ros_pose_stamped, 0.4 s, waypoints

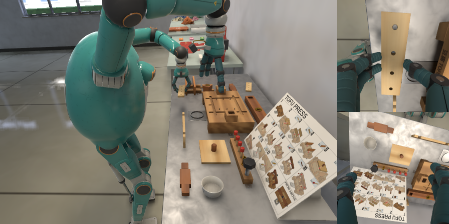R 351 -337 1138, 0 1 -100, 0 100 1, 126, tips 0 -75 146, 12 74 147, -12 74 147. L 385 191 868, 1 1 -100, 95 -31 0, 34, tips 0 26 145, 12 -26 147, -12 -26 146. Base. Camera 65 -975 1418, 16 85 -51, 97 -22 -5
right_pose: {position: {x: 0.3505, y: -0.3368, z: 1.1380}, orientation: {x: 0.002, y: -1.000, z: -0.003, w: 0.001}}
right_gripper: {position: 0.1261}
right_thumb: {thumb_x: 0.0000, thumb_y: -0.0749, thumb_z: 0.1456}
right_index: {index_x: 0.0115, index_y: 0.0736, index_z: 0.1467}
right_middle: {middle_x: -0.0115, middle_y: 0.0736, middle_z: 0.1467}
left_pose: {position: {x: 0.3851, y: 0.1912, z: 0.8675}, orientation: {x: -0.808, y: -0.589, z: -0.004, w: 0.001}}
left_gripper: {position: 0.0345}
left_thumb: {thumb_x: 0.0000, thumb_y: 0.0257, thumb_z: 0.1450}
left_index: {index_x: 0.0115, index_y: -0.0258, index_z: 0.1467}
left_middle: {middle_x: -0.0115, middle_y: -0.0260, middle_z: 0.1462}
base: {forward: 0.0000, left: 0.0000, turn_left: 0.000}

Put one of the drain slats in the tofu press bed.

right_pose: {position: {x: 0.3505, y: -0.3365, z: 1.1383}, orientation: {x: 0.002, y: -1.000, z: -0.002, w: 0.001}}
left_pose: {position: {x: 0.3848, y: 0.1915, z: 0.8676}, orientation: {x: -0.808, y: -0.589, z: -0.004, w: 0.001}}
left_gripper: {position: 0.0196}
left_thumb: {thumb_x: 0.0000, thumb_y: 0.0085, thumb_z: 0.1396}
left_index: {index_x: 0.0115, index_y: -0.0114, index_z: 0.1430}
left_middle: {middle_x: -0.0115, middle_y: -0.0126, middle_z: 0.1428}
base: {forward: 0.0063, left: 0.0369, turn_left: -0.152}
